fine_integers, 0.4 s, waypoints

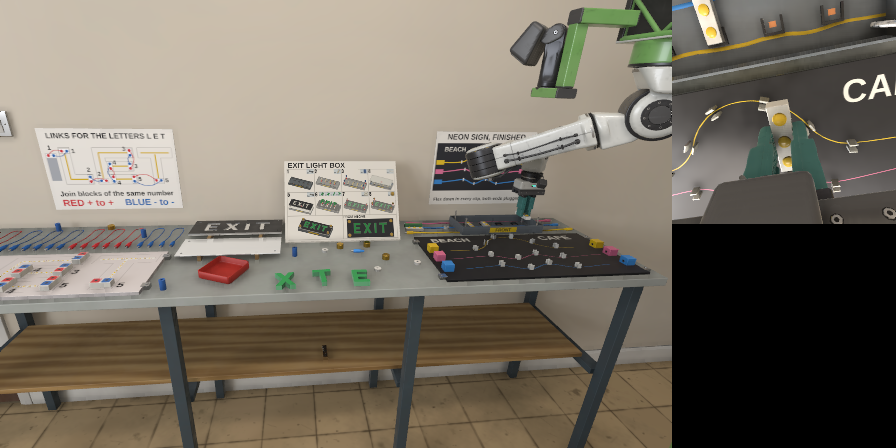R 719 -14 110, 0 0 -100, -1 -100 0, 17. Base. Camera -452 825 537, 93 -12 -36, -12 -99 2
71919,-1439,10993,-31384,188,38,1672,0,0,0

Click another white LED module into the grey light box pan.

82854,-1979,9957,-31392,187,39,0,1,21,0
